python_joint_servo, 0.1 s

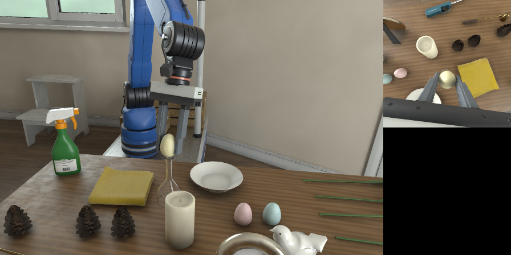R joints -26 22 96 -14 52 54, 970 219 179, 25 -9 -97, -34 -94 0, 44. Camera 1614 342 502, -92 -9 -38, -11 99 3
arm.servo_j([-0.460, 0.378, 1.683, -0.241, 0.907, 0.942])
arm.gripper.move(0.044)

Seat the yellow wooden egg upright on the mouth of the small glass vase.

arm.servo_j([-0.460, 0.382, 1.687, -0.243, 0.899, 0.944])
arm.gripper.move(0.038)
